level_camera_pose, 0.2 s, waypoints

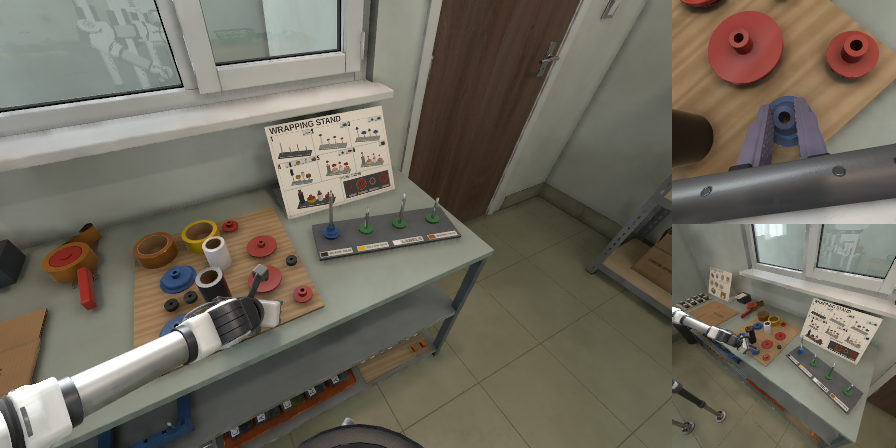R -165 618 392, 6 77 64, 100 0 -9, 21. Base. Camera 659, 0 67 74, 100 0 0
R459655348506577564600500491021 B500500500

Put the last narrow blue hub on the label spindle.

R462648350506576565600500491016
